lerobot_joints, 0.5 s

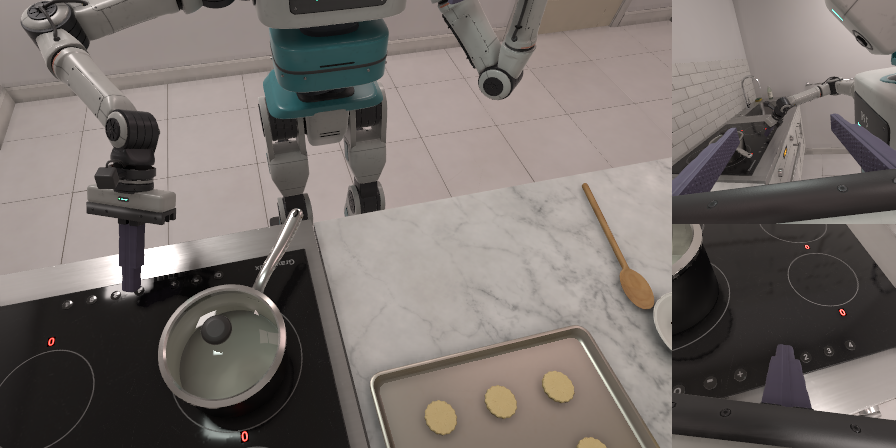R joints 74 74 -81 105 -132 63 64, 573 -467 48, 60 -26 -75, -39 -92 0, 0. L joints 33 27 31 142 -63 90 1, 278 131 364, 22 -97 -7, -98 -22 -3, 128. Torso joints 375. Camera 982 -211 699, -57 14 -81, 23 97 1
{"right_j1.pos": 73.9, "right_j2.pos": 74.2, "right_j3.pos": -81.2, "right_j4.pos": 104.8, "right_j5.pos": -132.5, "right_j6.pos": 62.7, "right_j7.pos": 64.4, "right_grip.pos": 0, "left_j1.pos": 33.1, "left_j2.pos": 27.2, "left_j3.pos": 31.1, "left_j4.pos": 142.1, "left_j5.pos": -62.5, "left_j6.pos": 90.0, "left_j7.pos": 0.6, "left_grip.pos": 100, "t1.pos": 375.3}

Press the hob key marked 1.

{"right_j1.pos": 76.0, "right_j2.pos": 75.0, "right_j3.pos": -79.4, "right_j4.pos": 106.1, "right_j5.pos": -129.9, "right_j6.pos": 65.9, "right_j7.pos": 62.4, "right_grip.pos": 31, "left_j1.pos": 33.0, "left_j2.pos": 27.1, "left_j3.pos": 31.3, "left_j4.pos": 142.1, "left_j5.pos": -62.5, "left_j6.pos": 90.0, "left_j7.pos": 0.5, "left_grip.pos": 100, "t1.pos": 375.5}
